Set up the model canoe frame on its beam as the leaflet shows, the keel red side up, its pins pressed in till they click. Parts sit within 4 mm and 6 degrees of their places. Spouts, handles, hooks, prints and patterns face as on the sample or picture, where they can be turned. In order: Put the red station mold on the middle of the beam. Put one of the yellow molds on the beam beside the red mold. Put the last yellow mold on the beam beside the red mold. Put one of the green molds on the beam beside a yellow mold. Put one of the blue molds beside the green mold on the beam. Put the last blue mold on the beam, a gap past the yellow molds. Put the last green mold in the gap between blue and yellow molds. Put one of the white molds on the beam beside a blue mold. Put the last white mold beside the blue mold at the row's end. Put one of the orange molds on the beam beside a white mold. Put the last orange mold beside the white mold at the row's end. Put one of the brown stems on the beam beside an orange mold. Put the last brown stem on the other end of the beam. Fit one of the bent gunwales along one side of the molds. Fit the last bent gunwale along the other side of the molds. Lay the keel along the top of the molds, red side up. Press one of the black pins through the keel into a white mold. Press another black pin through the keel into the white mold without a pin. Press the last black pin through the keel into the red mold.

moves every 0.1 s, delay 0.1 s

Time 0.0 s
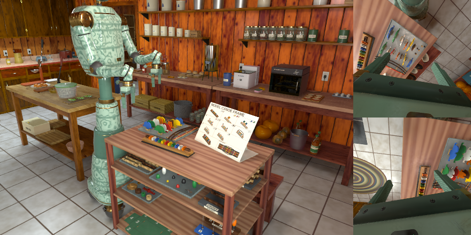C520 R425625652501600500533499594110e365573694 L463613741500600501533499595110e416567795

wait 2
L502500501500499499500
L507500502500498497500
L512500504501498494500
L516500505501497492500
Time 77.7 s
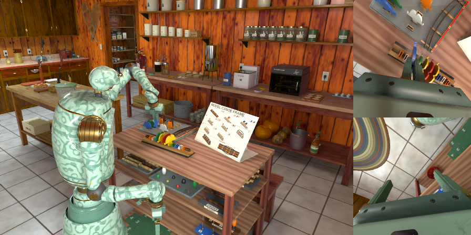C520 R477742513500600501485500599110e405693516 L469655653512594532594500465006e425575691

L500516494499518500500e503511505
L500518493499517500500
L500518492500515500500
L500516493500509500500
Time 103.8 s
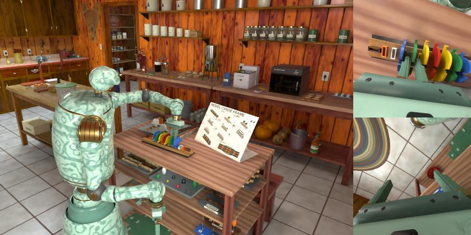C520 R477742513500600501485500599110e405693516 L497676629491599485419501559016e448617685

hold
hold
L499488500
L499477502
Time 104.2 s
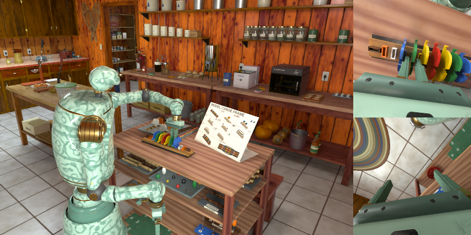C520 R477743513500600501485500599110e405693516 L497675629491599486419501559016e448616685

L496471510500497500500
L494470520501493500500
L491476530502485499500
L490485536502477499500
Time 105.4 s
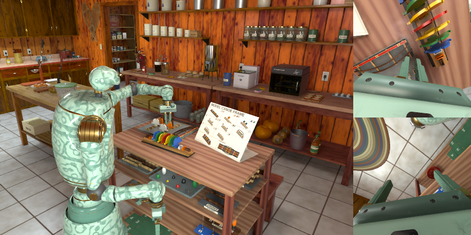C520 R477742513500600501485499599110e405693516 L486662668503600494405501469016e420612706

L488505538503471502500
L488505538503472502500
L488506537503476502500
L488508535502480502500
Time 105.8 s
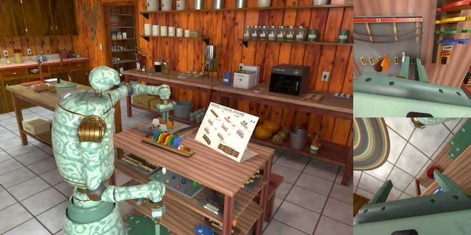C520 R477742513500600501485499599110e405693516 L481665685502600499427501432016e411613710

L492509526501488501500
L495510516
L497508507
L499506502
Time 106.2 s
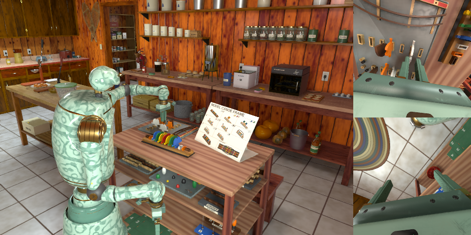C520 R477742513500600501485500599110e405693516 L477669695500600500438500422016e407615711

L500503500
L500502499
hold
hold
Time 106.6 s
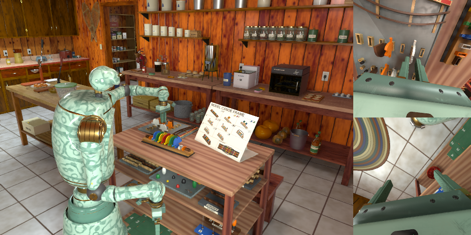C520 R477742513500600501485500599110e405693516 L477671695500600500437500422016e407615711

L500499500
hold
L500500500
L499506500
L499512500
L499516500
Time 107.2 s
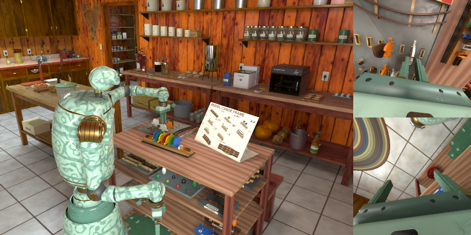C520 R477742513500600501485500599110e405693516 L477672695500600500437500422016e407615711

L499517500
L500513500
L500509500
L500505499
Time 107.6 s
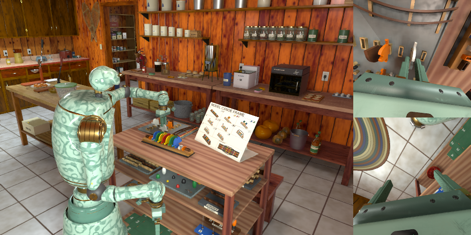C520 R477742513500600501485500599110e405693516 L477679695500600500437500422016e407618711

L499502499
hold
L500500500
L500500500500500500484
hold
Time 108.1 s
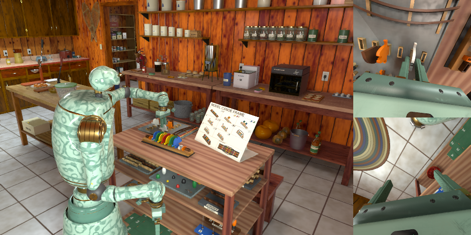C520 R477742513500600501485500599110e405693516 L477680695500600500437500422016e407618711

hold
hold
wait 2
L500489500
L500479498
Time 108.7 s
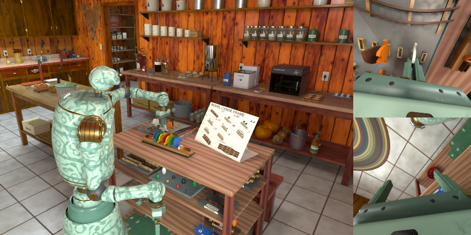C520 R477742513500600501485500599110e405693516 L477680695500600500437500422006e407618711

L504476488501502500500
L509478477501506500500
L515482465500514500500
L517484458499523500500
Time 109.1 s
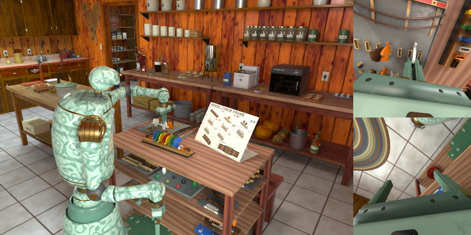C520 R477742513500600500485500599110e405693516 L480670688501600501432501427006e413615709

L518484456500528500500
L517485457500529500500
L517485458499529500500
L517484458499529500500
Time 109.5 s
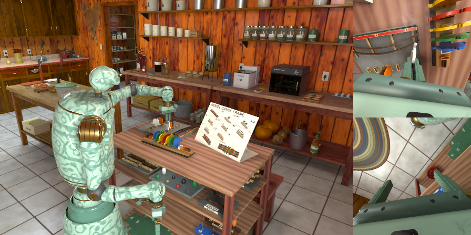C520 R477742513500600500485500599110e405693516 L488664669501600501408501461006e427611703

L517483458500529500500
L517483458500530500500
L517485458500530500500
L517486457499529500500
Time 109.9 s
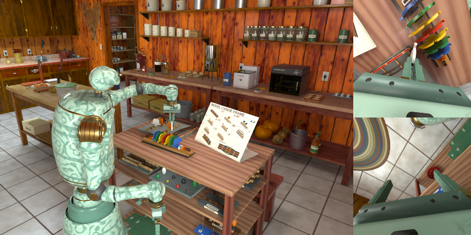C520 R477742513500600500485500599110e405693516 L496656651500600501400500505006e440606692

L517489456499529500500
L517494456500529500500
L518503456500525499500
L517512458499520499500
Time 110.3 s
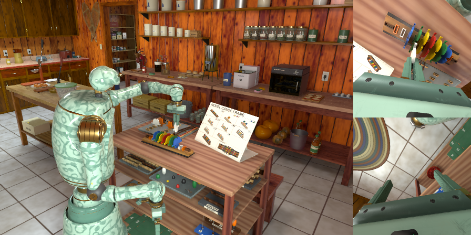C520 R477742513500600500485500599110e405693516 L504653632500600501412500547006e452602678

L512523471499511500500
L506529485500504500500
L502526495
L500520499
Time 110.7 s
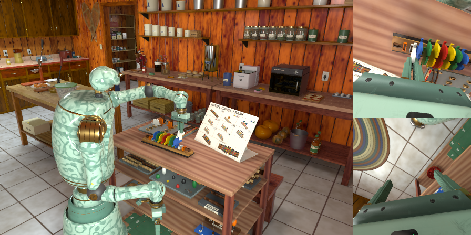C520 R477743513500600500485500599110e405693516 L508663621500600500420500559006e457608671

L499513500
L499507501
L499503501
L500502500
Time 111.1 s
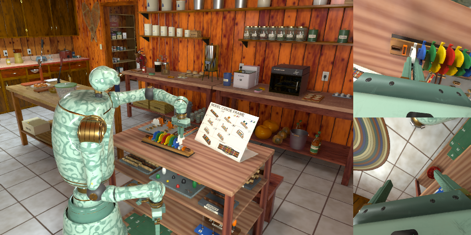C520 R477742513500600501485500599110e405693516 L508668621500600500419500559006e457610671

hold
hold
L499499500
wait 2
L499501500
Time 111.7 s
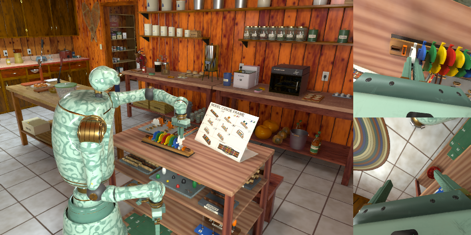C520 R477742513500600501485500599110e405693516 L508669621500600500419500559006e457611671

L499503500
L499505500499499499500
L500505500
L499504500
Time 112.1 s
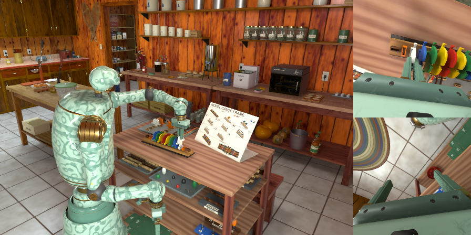C520 R477742513500600501485500599110e405693516 L508671621501600499419501558006e457612672

L499504500
L499505500
L500505500
L500505500
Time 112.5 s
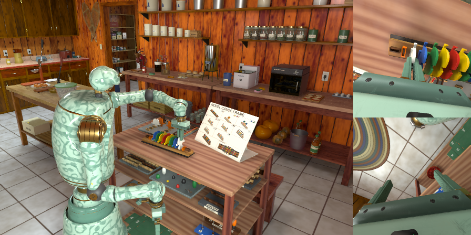C520 R477742513500600501485500599110e405693516 L508673621501600499419501558006e457613672

L499504500
L499504500
L500503500500500500510
hold
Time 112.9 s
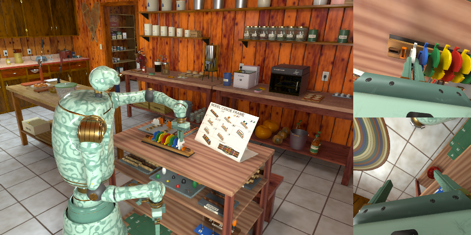C520 R477742513500600501485500599110e405693516 L508675621501600499419501558006e457614672

L499500500
hold
hold
hold
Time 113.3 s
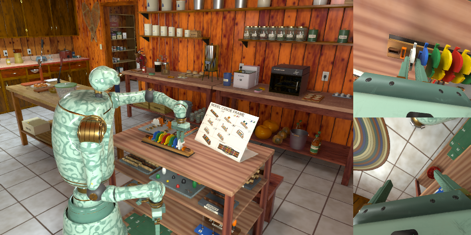C520 R477742513500600501485500599110e405693516 L508675621501600499419501558016e457614672

hold
hold
hold
L500489500
